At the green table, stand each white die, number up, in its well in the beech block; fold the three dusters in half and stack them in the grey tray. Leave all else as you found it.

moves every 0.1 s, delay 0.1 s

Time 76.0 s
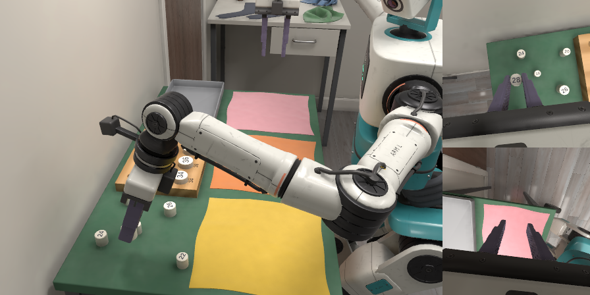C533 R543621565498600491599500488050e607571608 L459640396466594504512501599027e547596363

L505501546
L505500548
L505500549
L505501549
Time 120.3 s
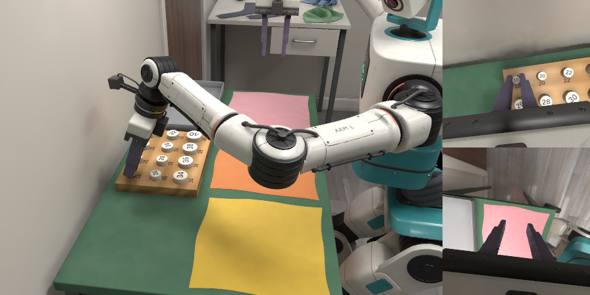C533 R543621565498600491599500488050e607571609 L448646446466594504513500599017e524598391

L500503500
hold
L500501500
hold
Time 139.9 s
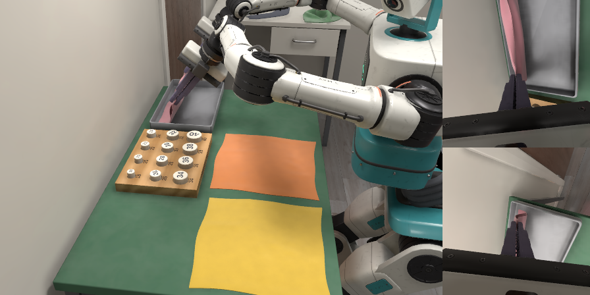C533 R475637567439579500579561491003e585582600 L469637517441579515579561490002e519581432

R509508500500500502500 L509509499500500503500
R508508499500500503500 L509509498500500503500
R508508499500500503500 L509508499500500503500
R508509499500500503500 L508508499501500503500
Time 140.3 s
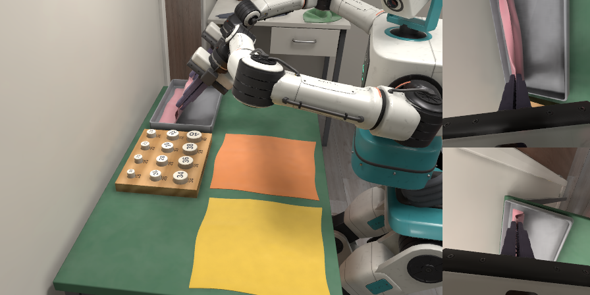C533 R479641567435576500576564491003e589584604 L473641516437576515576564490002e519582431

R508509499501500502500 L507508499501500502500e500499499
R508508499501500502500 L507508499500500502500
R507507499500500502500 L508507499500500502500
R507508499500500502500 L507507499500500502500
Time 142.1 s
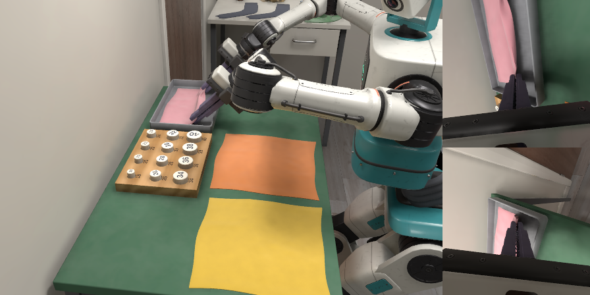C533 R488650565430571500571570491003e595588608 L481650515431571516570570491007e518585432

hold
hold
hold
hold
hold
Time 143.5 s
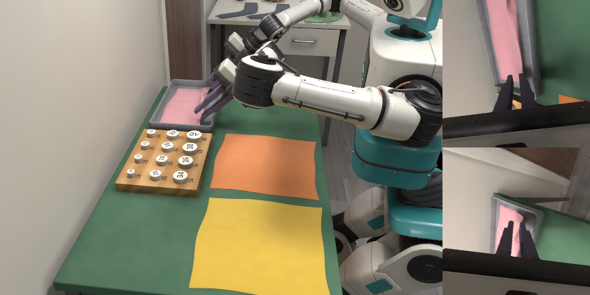C533 R493644565429571500570570491014e601586610 L487644514431571516570570491014e519581431

R510490499 L510490499
R508491499 L508491499
R507493499 L507492499
R505495499 L505494499
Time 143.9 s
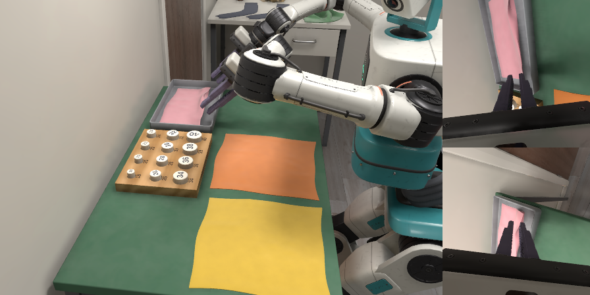C533 R498640564429571500571570491014e604584611 L491639514431571516570570491014e519579431

R503496500 L504497500
L502499500
hold
hold
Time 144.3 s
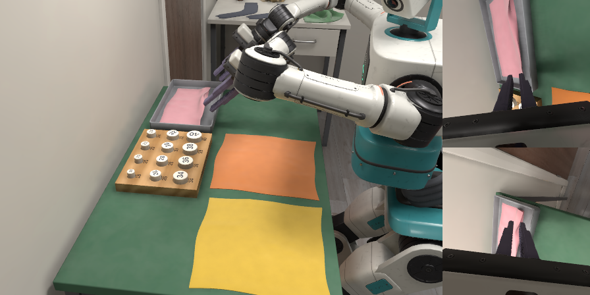C533 R499638564429571500571570491014e604584611 L493638514431571516570570491014e520578431

R502500499500500499525 L502500500500500499525
R505500499 L505500499500500498500
R510500496500500497500 L509499496500500497500
R514500494500500495500 L513499494499500495500
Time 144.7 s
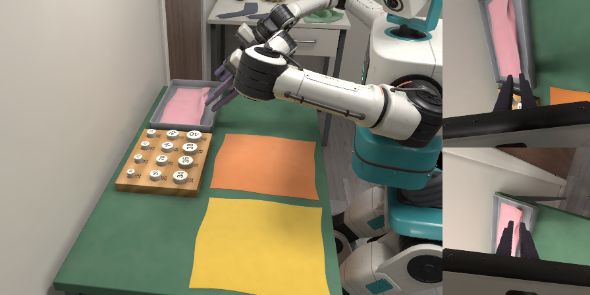C533 R501638564431573500572568491015e605584612 L495638513433573516572568491031e520578430

R516500489499500493500 L516500489499500493500
R519500485499500491500 L519500485499500492500
R522500480499500490500e492488494 L521500479499500491500
R524500476499500490500e490486492 L523500476498500490500
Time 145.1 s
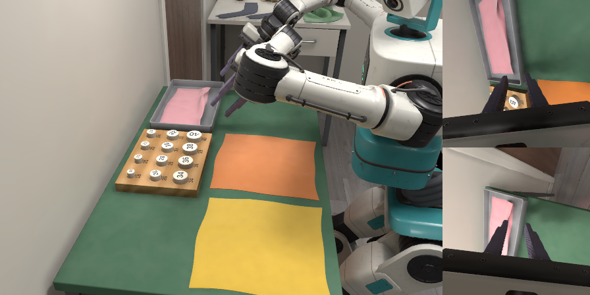C533 R510638557441580499580559490039e603580610 L503638506442580515580559490039e519577425

R524500473499500489500e487486491 L524500473498500489500
R525500471498501488500 L524500470498500488500
R525500468498501487500 L524501467498500487500
R525500466498500487500 L524501466498500487500e505500467
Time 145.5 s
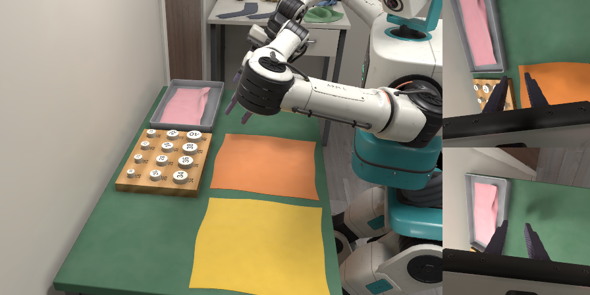C533 R521638544456590498589544488039e596574605 L514638493457589513589544488039e520578412

R524500464498500487500 L523501464498500487500
R523500464498500487500 L522500463498501487500
R520501463498500488500 L520501463498500487500
R518503463499500488500 L517502463497500487500
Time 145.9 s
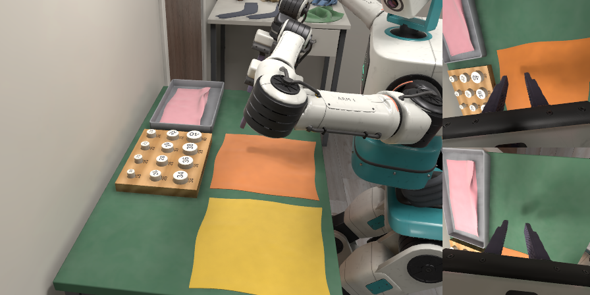C533 R531638528473596495596526487039e586570597 L523638477475596512595527487039e524579396

R515504464499501489500e475493474 L514504463497500488500
R511506465498501489500e477495474 L511506464498500489500
R507507467498500490500 L507508466498500490500
R503508468498500492500 L502509468498501491500
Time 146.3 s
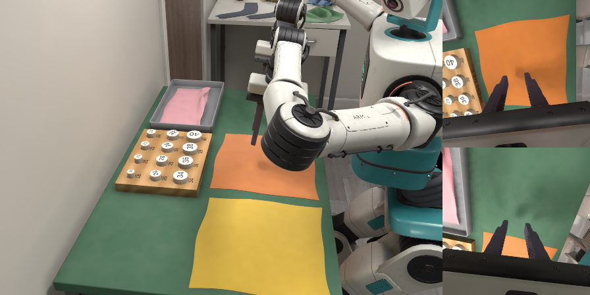C533 R536640513490599494599509486039e575568585 L528640462491599509598510486039e531585381

R500510471498500493500 L499509470498501493500
R498510473499500494500 L497509472499500494500
R497510476499500496500 L496511476499500496500
R497511478 L496511478499500498500
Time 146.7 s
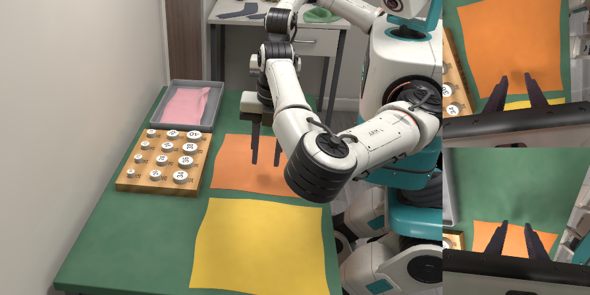C533 R536645501499600493599500486039e567571574 L527645449500600508599501485039e539590371

R498511482 L498510482499500499500
R498510486 L498510485
R498510490 L498510490
R499509494 L499509494
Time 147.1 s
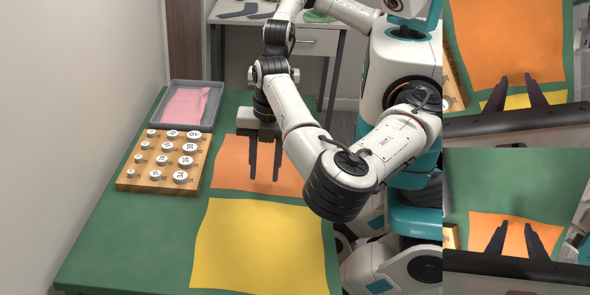C533 R535650494499600492599500486039e563573569 L527649443501600507599500485039e544593366

R500507498 L500507497
R500506499 L500506499
R500504500 L500505500
R500503500 L500503500
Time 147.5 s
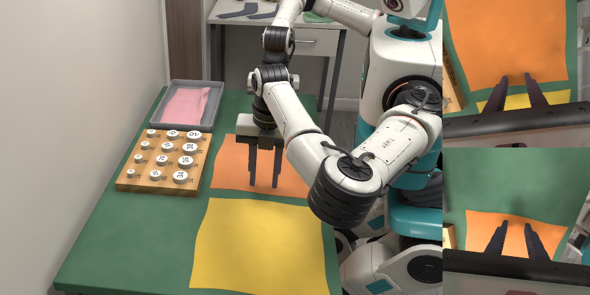C533 R535652493499600492599500486039e562574568 L526652442501600507599500485039e545594365

hold
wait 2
L500501500
R500502500 L500502500
L500503500
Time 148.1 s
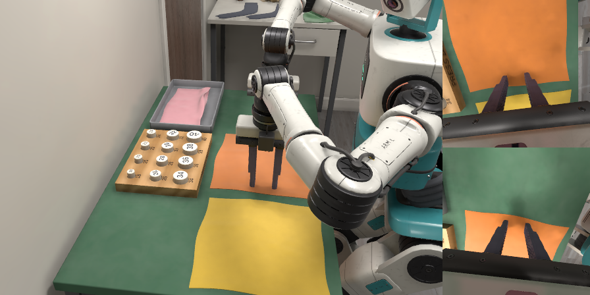C533 R535653493499600492599500486039e562574568 L527653442501600507599500485039e545594365

R500502500 L500504501
L500504501
R500502500 L500504500
L500504500
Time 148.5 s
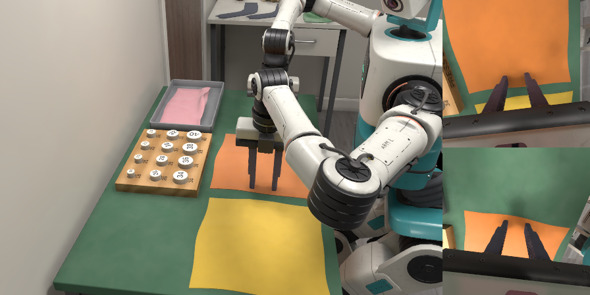C533 R535653493499600492599500486039e562575568 L526654442501600507599500485039e544594365

R500502500 L500506500
hold
R499502500
R499502500500501499500
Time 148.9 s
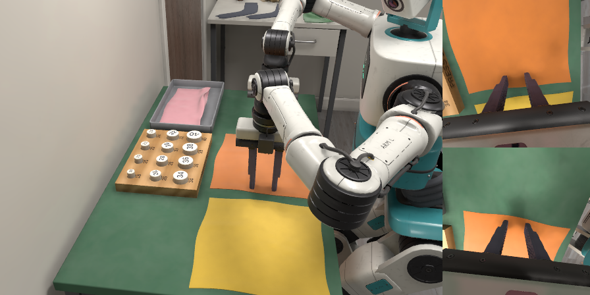C533 R535654493499600492599500486039e562575568 L526654442501600507599500485039e544594365

hold
R499501500500500500500
hold
hold
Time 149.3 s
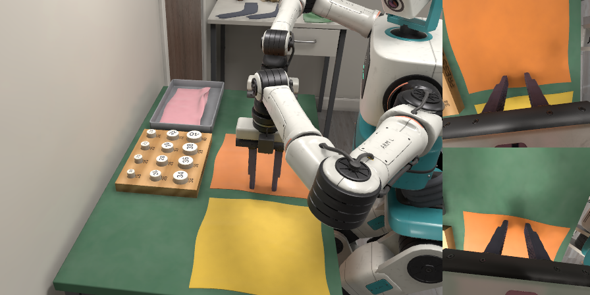C533 R535654493499600492599500485039e562575568 L526654442501600507599500485039e544594365

R499502500500500500492 L500505500501500499492
L500504500
L500504500500500500500
hold
